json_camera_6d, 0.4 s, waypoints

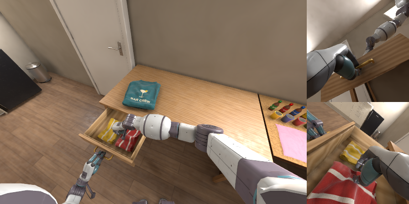R -257 254 893, 0 66 75, -92 -30 27, 31, tips 22 32 153, 30 83 155, 6 84 155. L -351 365 782, 40 -49 77, -10 81 57, 0, tips 21 -49 152, 28 -61 153, 7 -58 151. Base. Head 0 49. Camera 1546, 0 -66 -75
{"right": {"position": [-0.257, 0.254, 0.893], "rotation": [-0.402, 0.689, -0.603, -0.916, -0.302, 0.265], "gripper": 0.031, "thumb": [0.022, 0.032, 0.153], "index": [0.030, 0.083, 0.155], "middle": [0.006, 0.084, 0.155]}, "left": {"position": [-0.351, 0.365, 0.782], "rotation": [0.910, 0.311, -0.276, -0.103, 0.812, 0.575], "gripper": 0.000, "thumb": [0.021, -0.049, 0.152], "index": [0.028, -0.061, 0.153], "middle": [0.007, -0.058, 0.151]}, "base": [0.000, 0.000, 0.000], "head": [0.001, 0.848]}

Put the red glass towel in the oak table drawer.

{"right": {"position": [-0.236, 0.185, 0.803], "rotation": [-0.402, 0.687, -0.605, -0.916, -0.303, 0.264], "gripper": 0.031, "thumb": [0.021, 0.032, 0.154], "index": [0.030, 0.084, 0.155], "middle": [0.006, 0.084, 0.155]}, "left": {"position": [-0.352, 0.365, 0.780], "rotation": [0.909, 0.312, -0.275, -0.106, 0.814, 0.571], "gripper": 0.000, "thumb": [0.025, -0.077, 0.140], "index": [0.029, -0.047, 0.146], "middle": [0.007, -0.057, 0.150]}, "base": [0.000, 0.000, 0.000], "head": [0.001, 0.848]}
